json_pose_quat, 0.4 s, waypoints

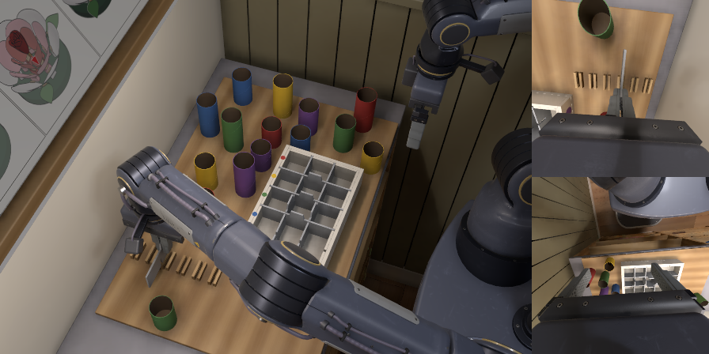R 260 -212 261, 0 0 -100, 1 100 0, 110. L 638 80 77, 0 0 -100, 100 0 0, 2. Base. Camera 235 605 1183, 21 -54 -82, -94 -34 -1
{"right": {"position": [0.260, -0.212, 0.261], "rotation": [0.002, 0.004, 1.000, 0.002], "gripper": 0.110}, "left": {"position": [0.638, 0.080, 0.077], "rotation": [0.002, 0.707, 0.707, -0.001], "gripper": 0.002}, "base": [0.000, 0.000, 0.000]}

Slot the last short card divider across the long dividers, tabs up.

{"right": {"position": [0.260, -0.213, 0.261], "rotation": [-0.001, 0.000, 1.000, 0.000]}, "left": {"position": [0.621, 0.072, 0.136], "rotation": [0.004, 0.664, 0.748, -0.002], "gripper": 0.000}, "base": [0.000, 0.000, 0.001]}
